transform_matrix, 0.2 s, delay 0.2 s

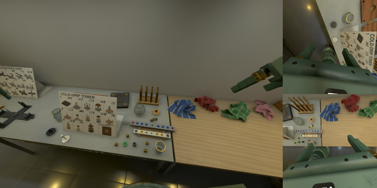R 330 -398 496, 38 0 -93, 0 -100 0, 110. L 447 624 388, -1 0 -100, 70 -71 0, 86. Base. Head -5 43. Camera 116 -5 693, 73 -6 -68, -8 -100 0
right matrix: 0.926 -0.005 0.378 0.330 -0.004 -1.000 -0.004 -0.398 0.378 0.003 -0.926 0.496; gripper: 0.110
left matrix: 0.715 0.699 -0.006 0.447 0.699 -0.715 -0.001 0.624 -0.005 -0.003 -1.000 0.388; gripper: 0.086
base: 0.000 0.000 0.000
head: -0.082 0.742

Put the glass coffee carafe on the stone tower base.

right matrix: 0.926 -0.005 0.377 0.331 -0.004 -1.000 -0.004 -0.399 0.377 0.002 -0.926 0.496
left matrix: 0.715 0.699 -0.005 0.447 0.699 -0.715 0.001 0.622 -0.003 -0.004 -1.000 0.388
base: 0.046 0.079 -0.150
